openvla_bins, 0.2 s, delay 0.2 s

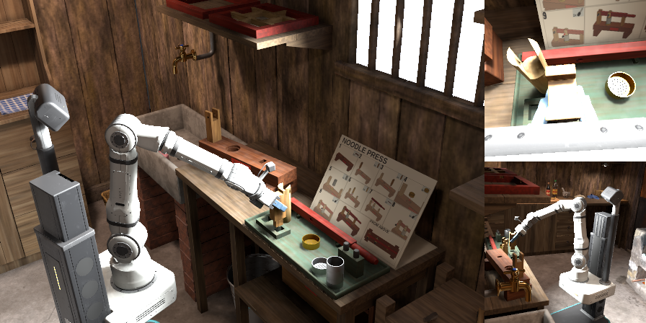R 125 147 1881, 62 44 65, 53 37 -76, 28. Camera 1129, -5 -88 -47

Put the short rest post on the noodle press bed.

111 99 138 128 123 126 30
